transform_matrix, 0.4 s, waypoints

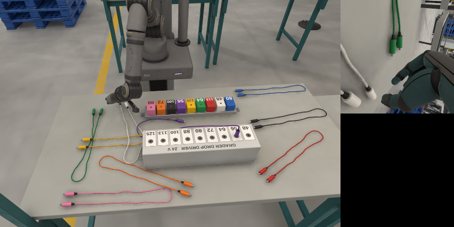R 310 -183 53, -72 4 -70, 6 -99 -12, 11, tips 13 23 105, 13 56 105, 6 37 62. Base. Camera 1085 19 748, -69 4 -72, 7 100 -1
matrix: 0.694 0.063 -0.717 0.310 0.127 -0.991 0.036 -0.183 -0.709 -0.116 -0.696 0.053; gripper: 0.011; thumb: 0.013 0.023 0.105; index: 0.013 0.056 0.105; middle: 0.006 0.037 0.062
base: 0.000 0.000 0.000

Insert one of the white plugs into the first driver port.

matrix: 0.701 -0.001 -0.713 0.282 0.081 -0.993 0.082 -0.181 -0.708 -0.115 -0.696 0.015; gripper: 0.003; thumb: 0.013 0.026 0.104; index: 0.013 0.052 0.104; middle: 0.005 0.037 0.062
